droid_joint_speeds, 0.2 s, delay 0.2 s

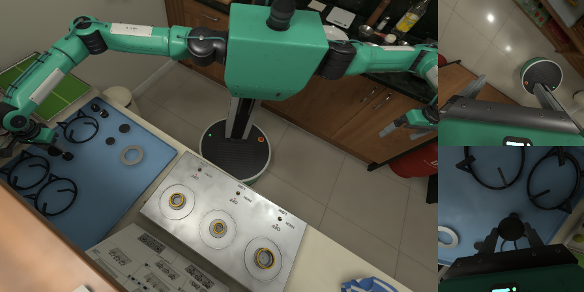R joints 61 93 -68 73 93 -83 -19, 416 -792 107, 0 -1 -100, 0 -100 1, 58. L joints 103 105 -81 130 -79 108 -154, 312 503 246, 0 0 -100, 0 -100 0, 110. Torso joints 611. Base. Camera 726 -187 833, -46 4 -89, -6 100 7

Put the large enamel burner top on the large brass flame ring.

[0.02, -0.13, 0.13, 0.50, -0.13, -0.12, 0.70, 0.56, 0.00, 0.00, 0.00, 0.00, 0.00, 0.00, 0.00, 0.00, 0.000, 0.000, 0.000, 0.00]
